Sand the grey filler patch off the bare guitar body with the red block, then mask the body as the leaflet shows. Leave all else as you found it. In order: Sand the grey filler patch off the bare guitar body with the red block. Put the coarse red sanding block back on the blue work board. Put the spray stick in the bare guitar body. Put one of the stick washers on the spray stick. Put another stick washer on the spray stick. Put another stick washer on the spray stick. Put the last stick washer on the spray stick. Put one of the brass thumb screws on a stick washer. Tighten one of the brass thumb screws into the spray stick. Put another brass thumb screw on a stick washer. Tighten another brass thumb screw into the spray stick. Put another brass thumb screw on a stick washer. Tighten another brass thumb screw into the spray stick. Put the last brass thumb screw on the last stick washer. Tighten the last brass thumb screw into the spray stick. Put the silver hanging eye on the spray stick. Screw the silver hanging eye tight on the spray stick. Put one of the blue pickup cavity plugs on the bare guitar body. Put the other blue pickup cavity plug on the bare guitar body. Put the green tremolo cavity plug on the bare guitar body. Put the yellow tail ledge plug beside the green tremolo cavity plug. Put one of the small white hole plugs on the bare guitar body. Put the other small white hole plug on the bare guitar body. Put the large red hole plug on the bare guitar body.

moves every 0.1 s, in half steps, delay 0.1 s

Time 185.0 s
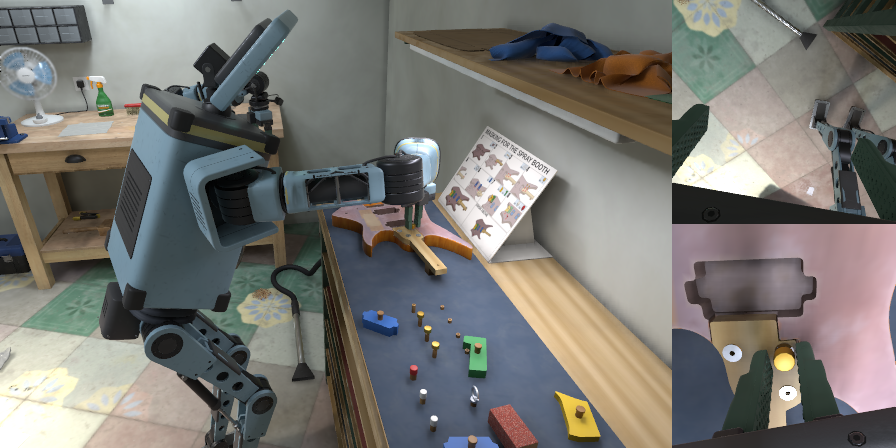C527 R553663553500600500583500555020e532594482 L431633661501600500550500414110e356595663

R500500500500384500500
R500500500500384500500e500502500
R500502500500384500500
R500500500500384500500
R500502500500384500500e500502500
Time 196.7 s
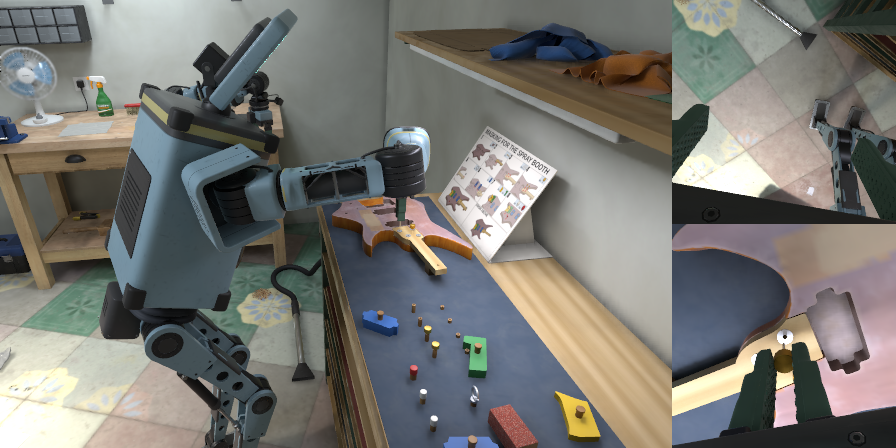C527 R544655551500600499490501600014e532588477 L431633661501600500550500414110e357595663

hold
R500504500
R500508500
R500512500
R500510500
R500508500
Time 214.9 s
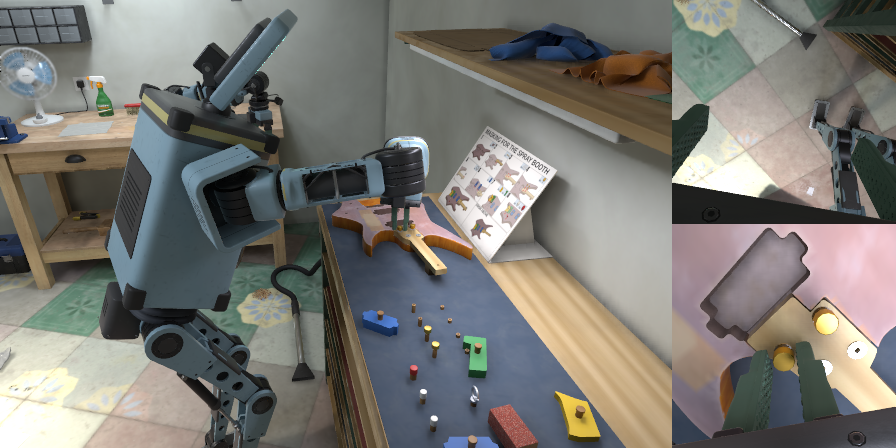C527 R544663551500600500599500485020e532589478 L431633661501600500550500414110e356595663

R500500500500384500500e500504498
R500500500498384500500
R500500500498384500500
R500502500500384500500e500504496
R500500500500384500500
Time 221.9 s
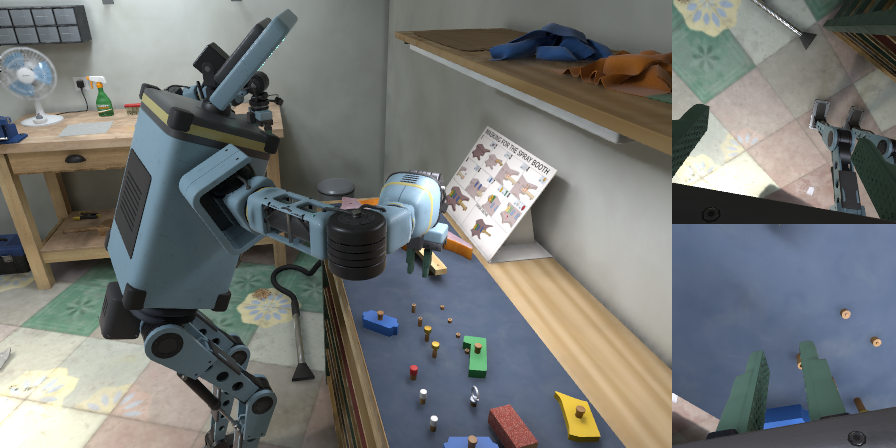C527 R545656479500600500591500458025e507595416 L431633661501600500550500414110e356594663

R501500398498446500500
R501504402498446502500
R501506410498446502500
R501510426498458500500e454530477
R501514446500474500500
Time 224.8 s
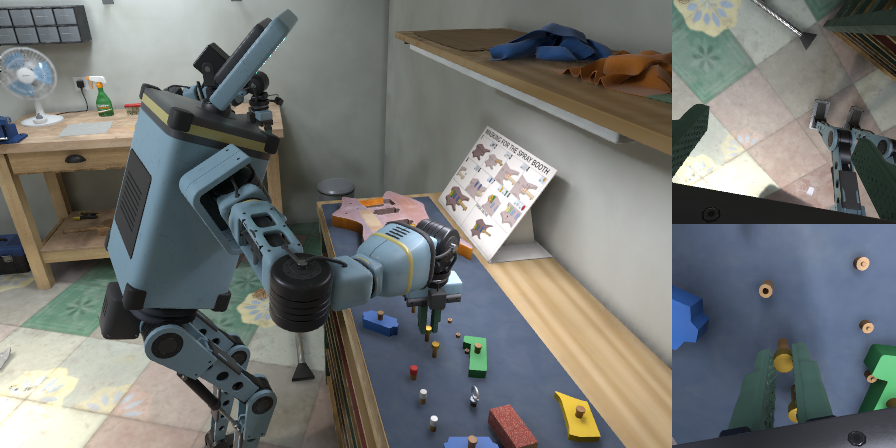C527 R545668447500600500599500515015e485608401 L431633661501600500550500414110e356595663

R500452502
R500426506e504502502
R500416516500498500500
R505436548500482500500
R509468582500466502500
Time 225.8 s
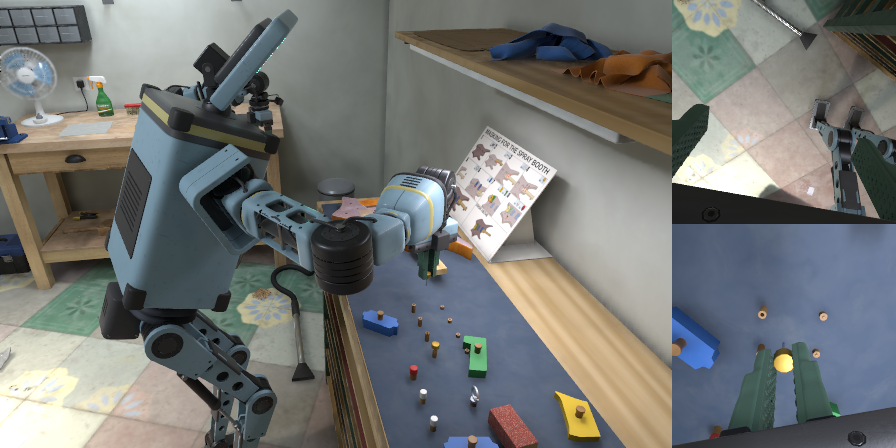C527 R548650474500600499586501550015e503597413 L431633661501600500550500414110e356595663

R510500606502458500500e559458575
R511502604500458500500
R511500604500458500500
R511498604502458500500
R510500606502458500500e541480591
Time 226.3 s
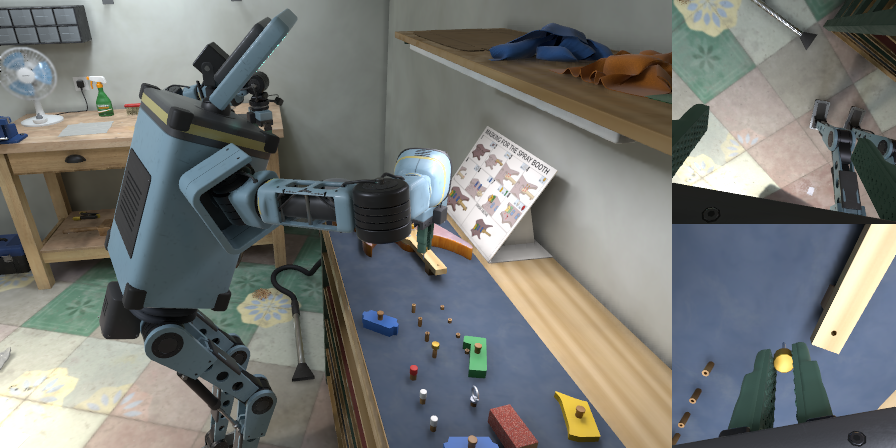C527 R551650499500600499563501577015e520587433 L431633661501600500550500414110e356594663

R510500606500458500500e537480595
R510500606500458500500e531486594
R509500604502454500500e523494594
R509506600502454500500
R509510584502464498500
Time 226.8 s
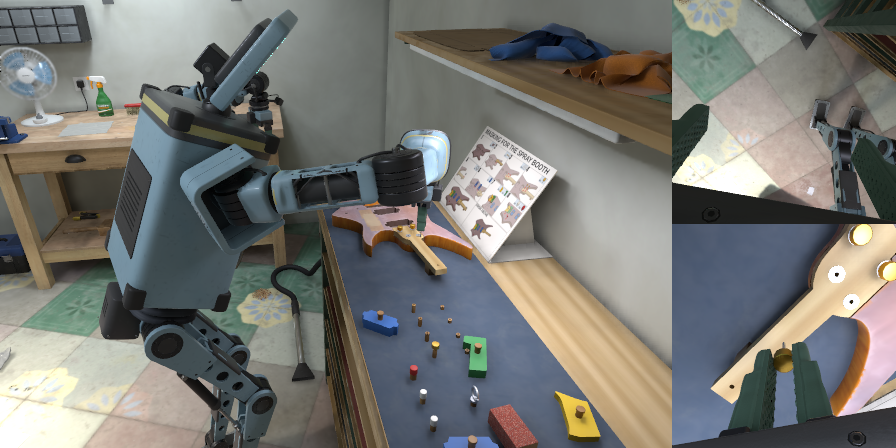C527 R554650530499600500523501597015e529583460 L431633661501600500550500414110e356595663

R505516562500476500500
R503518536500488500500
R502520518
R502514506
hold
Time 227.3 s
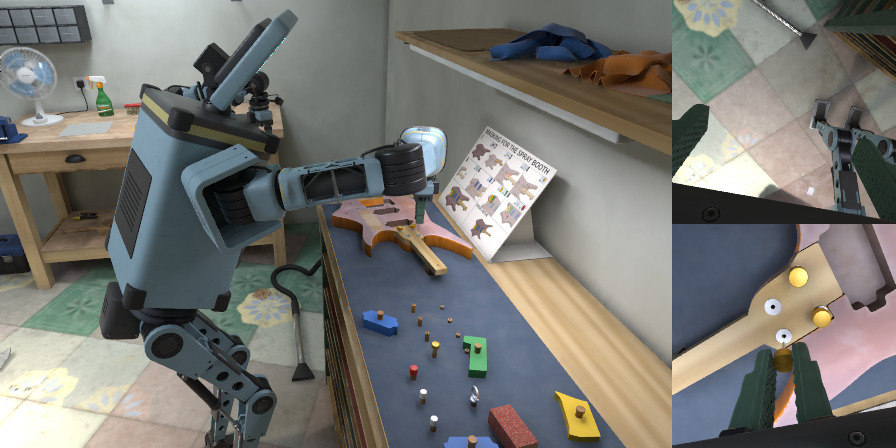C527 R556653545500600500503500600015e532586474 L431633661501600500550500414110e356595663

hold
hold
R500502498
R500506498
R500510498
R500510498
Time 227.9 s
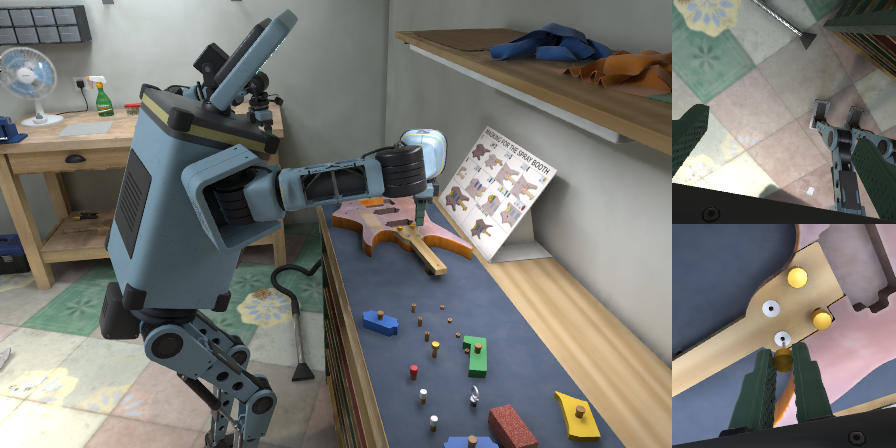C527 R556656545500600500504500600015e532587474 L431633661501600500550500414110e356595663

R500508498
R500508500
R500508500
R500506500
R500506500
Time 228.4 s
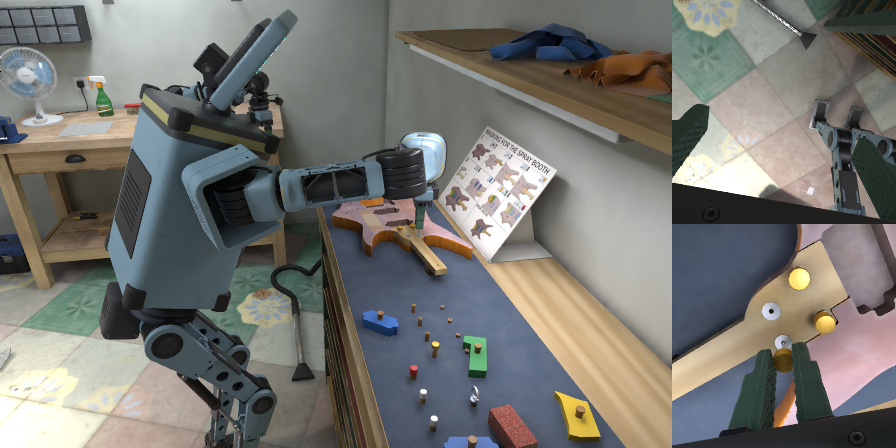C527 R556658545500600500504500600015e532588474 L431633661501600500550500414110e356595663

R500510500
R500512500
R500510500e500500502
R500510500e500500502
R500510502e500502502
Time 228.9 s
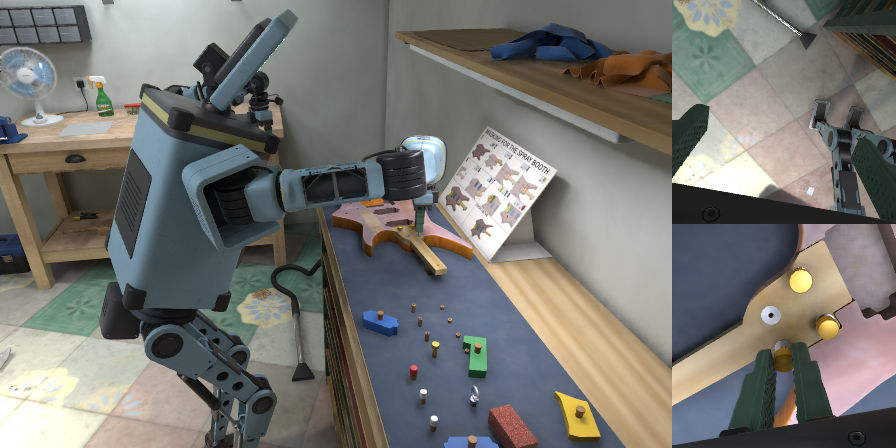C527 R556660545500600500504500600015e532589474 L431633661501600500550500414110e356595663

R500512500e500500502
R500508500e500502500
R500506502
hold
hold
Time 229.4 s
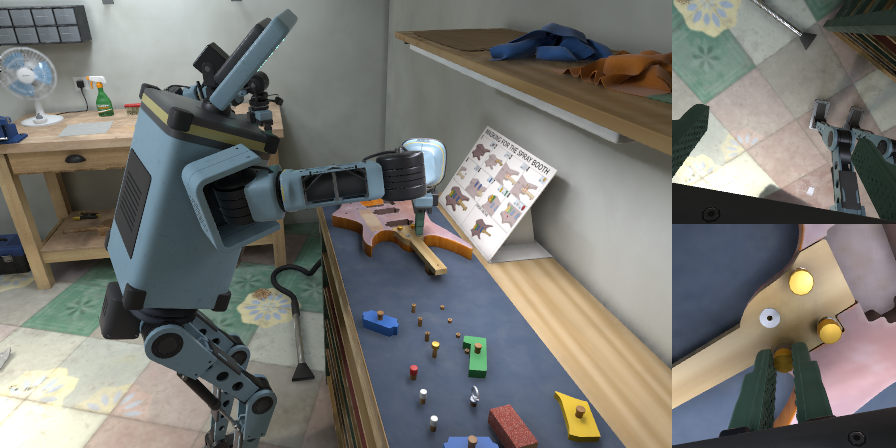C527 R556662545500600500504500600015e532589475 L431633660501600500550500414110e356594663

hold
R500504500500546498500
R500504500502592498500e500496500
R500504500502610500500
R500504500502612500500e498488500
R500504500502614500500
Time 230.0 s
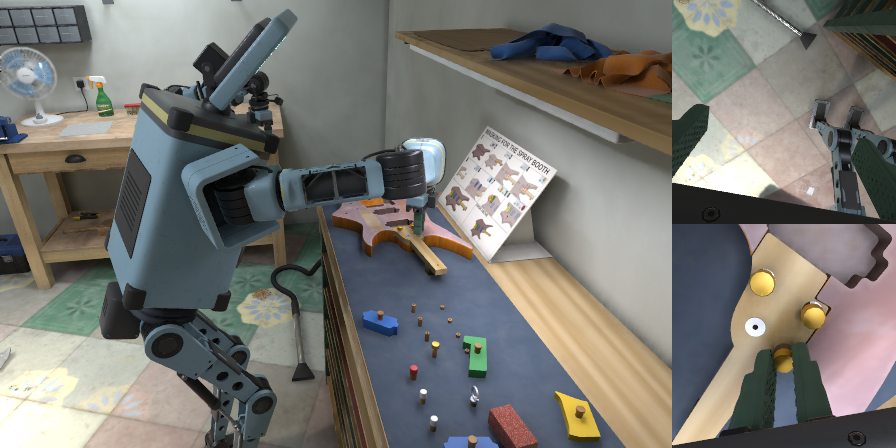C527 R556662545500600500545500589014e532589475 L431633661501600500550500414110e356594663

R498504500502614500500
R498504498500614500500e498490502
R498504498500614500500
R498504498500614500500
R498504498502614500500e498488502
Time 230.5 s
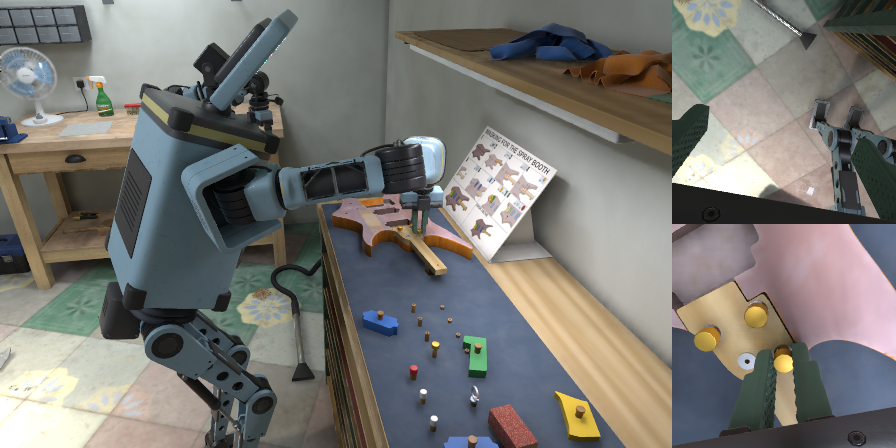C527 R556662545500600500600500496014e532586476 L431633661501600500550500414110e356595663

R498504498502614500500
R498504498500612500500
R498504498500612502500e498488508
R498504500500614502500
R498504500500614500500
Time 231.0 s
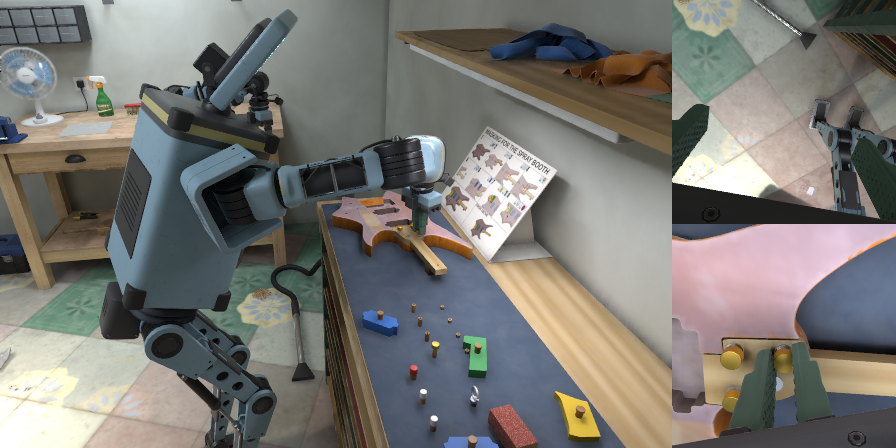C527 R557662545500600500547500412014e531583477 L431633661501600500550500414110e356595663

R498504500500614500500e498490508
R498504500502614502500
R498504500502614500500e496484504
R498504500502614500500
R498504500502614500500e498486510
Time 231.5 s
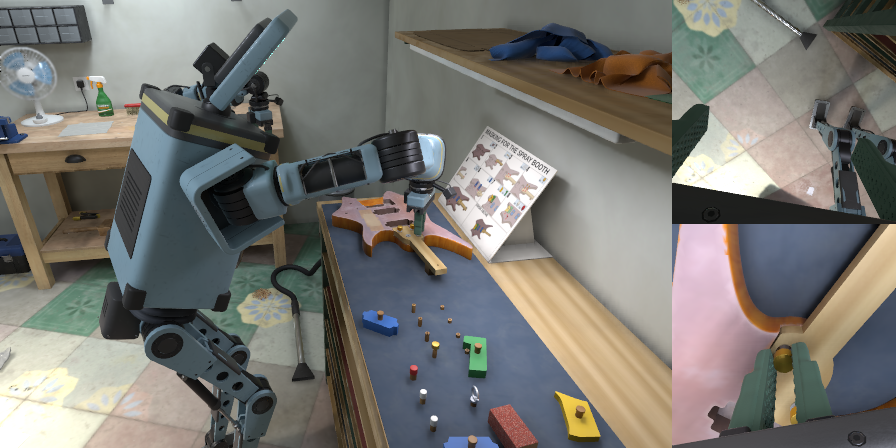C527 R557662544500600500447500415014e530580478 L431633660501600500550500414110e356594663

R498504500502612500500
R498504500502604500500e494482512
R498504500500566500500
R498504500500526500500
hold
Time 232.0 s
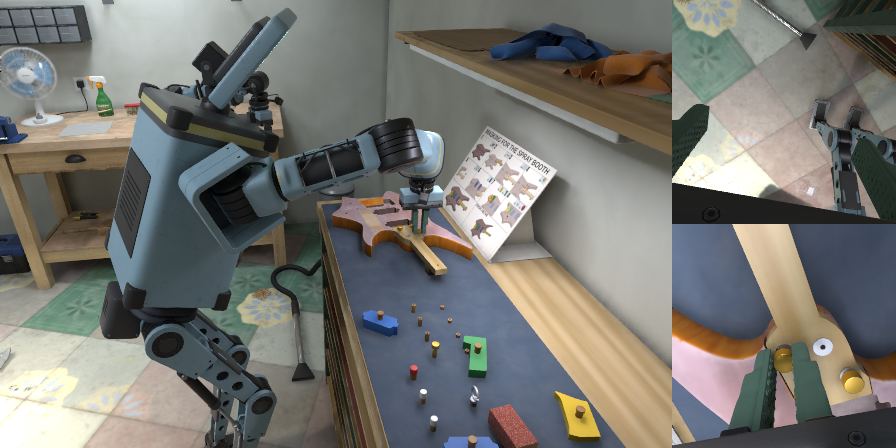C527 R556663544500600500401500490014e529576480 L431633661501600500550500414110e356594663

hold
R498502500500452502510e508526486
R500500500498404502505
R500500500500384500500
R502494502500384500500e502512490
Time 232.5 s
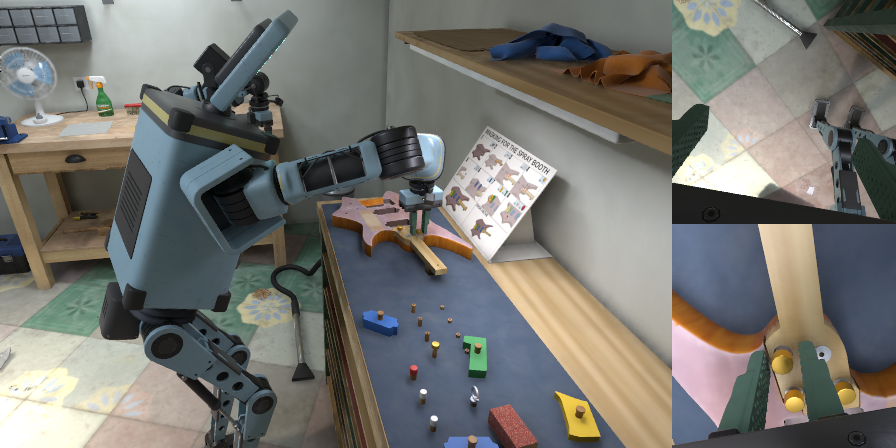C527 R556663544499600499409499459024e530580479 L431634661500600500550500414110e357595663

R500502498498384500500
R500500500500384500500e502508496
R500504500500384500500
R500498502500384500500
R500500500498386500500e502512496
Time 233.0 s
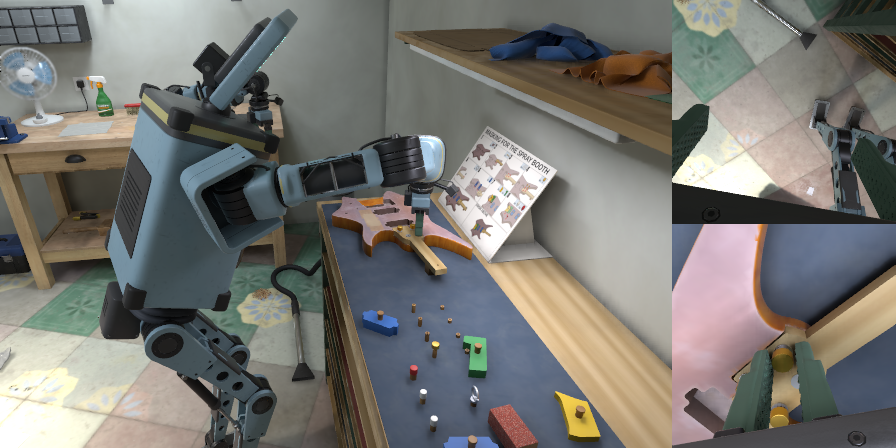C527 R556662544500600500493500400019e531583476 L431633661501600500550500414110e356594663

R500500498498386500500
R500500500500384500500e502508498
R500502500500384500500
R500500500498384500500
R500500500498384500500e502510500
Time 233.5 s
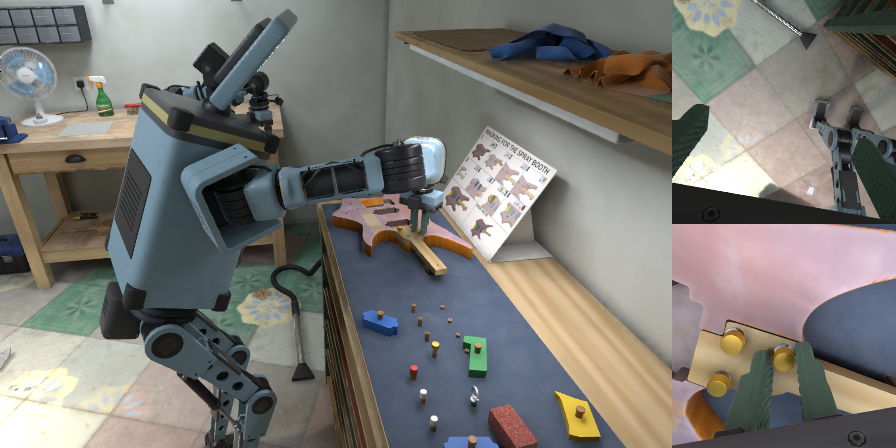C527 R556662544500600501585500447019e532587475 L431633661501600500550500414110e356594663

R500500500500384500500
R500500500500386500500e500504496
R500500500498386500500
R500500500498384500500
R500502500500384500500e502508500
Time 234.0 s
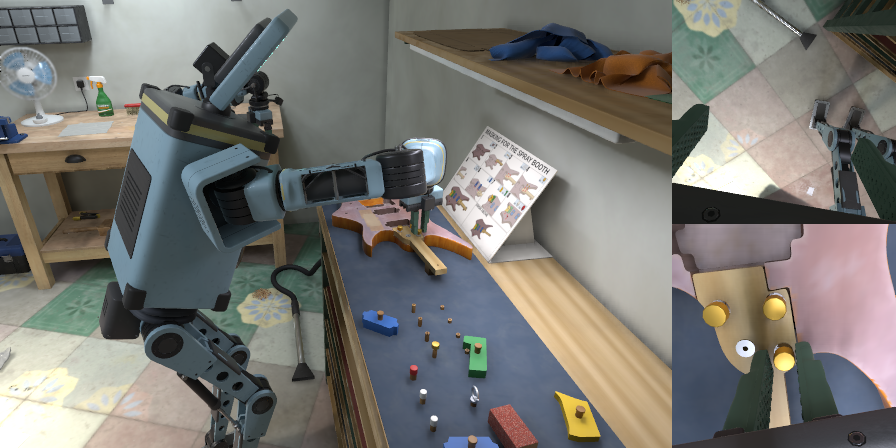C527 R556662544500600500587500549019e532589475 L431633660501600500550500414110e356594663

R500500500500384500500
R500500500500384500500e500502498
R500502500500384500500
R500500500500384500500
R500500498500386500500e500504496
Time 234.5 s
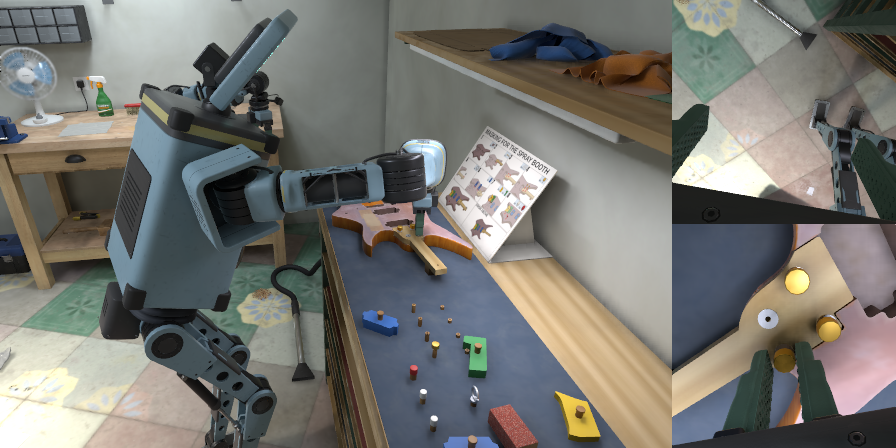C527 R556662545500600500498500600019e532591474 L431633661501600500550500414110e356595663

R500500500500386500500
R500500500500392498500
R500502500500432500500
R500498500500476500500
hold
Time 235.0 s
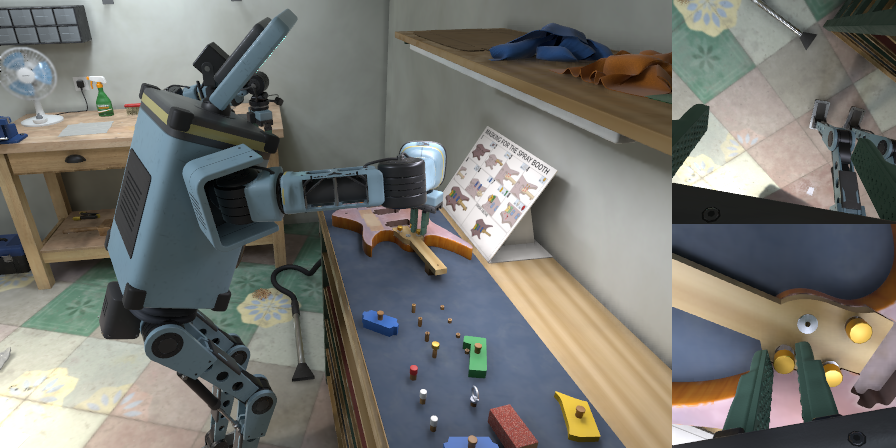C527 R556663544500600500420500560019e532593473 L431633661501600500550500414110e356594663

R500500500500500500500
hold
hold
R500500500500548500493e500492504
R500500500500596500500
R500500500500614500500e500492504
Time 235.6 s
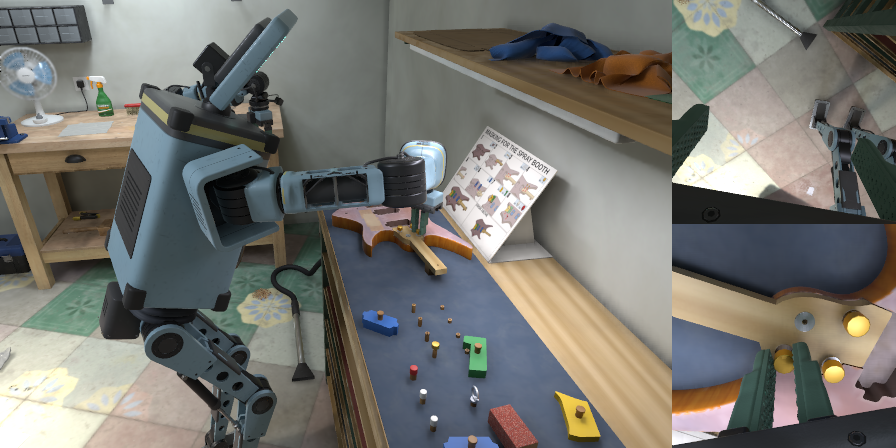C527 R556662544500600500434500575015e532592474 L431633661501600500550500414110e356594663

R500500500500614500500
R502500500500616500496e500494506
R502500500500616500500
R502500500500616500500e498488502
R502500498500616500500
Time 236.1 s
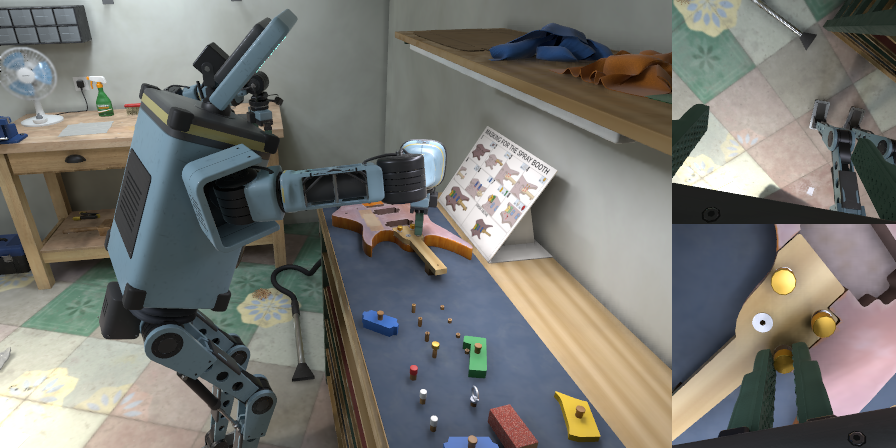C527 R556663545500600500534500594015e532591474 L431633661501600500550500414110e356594663

R502500498500616498500
R500500498500616498500e498488500
R500500498500614500500
R500500498500614500500
R500500498500616500500e498490502
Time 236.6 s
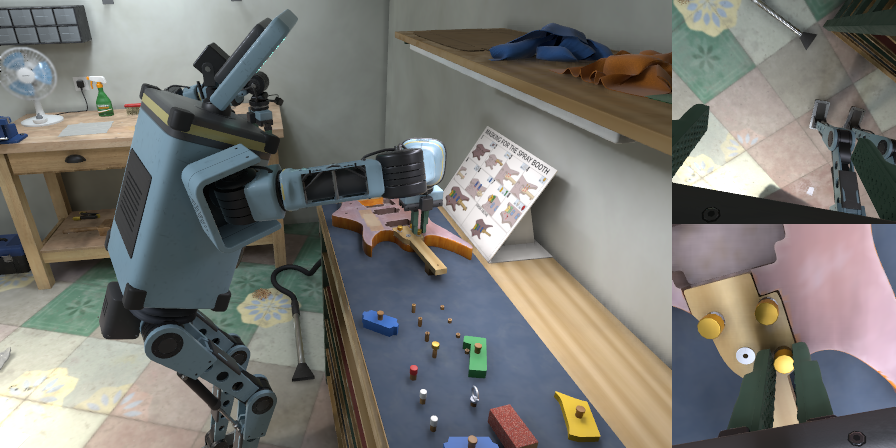C527 R556663545500600500599500516015e532588475 L431633661501600500550500414110e356595663

R500500498500616500500
R500500498500616500500e498488504
R498500498500616500500
R498500498500616500500e498490502
R498500498502614500500
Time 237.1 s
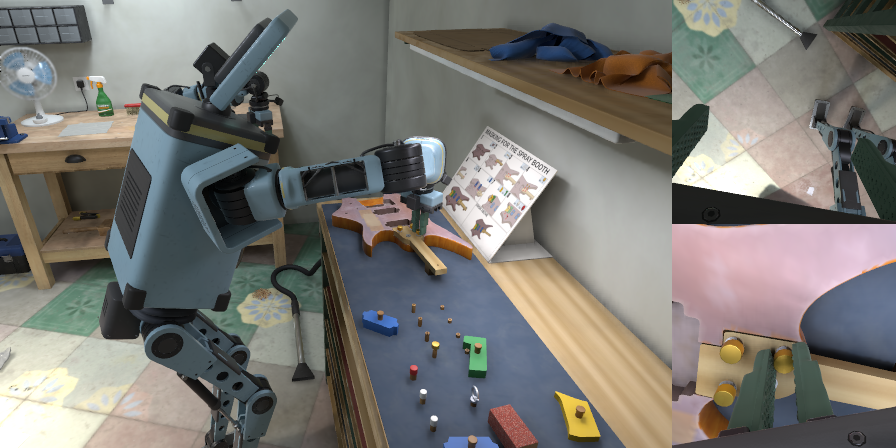C527 R557663545500600500560500420015e532586476 L431633661501600500550500414110e356595663

R498500498502614500500e498488502
R498500498500616500500
R498500500500616502500e496484506
R498500500502616500500
R498500500502614500500
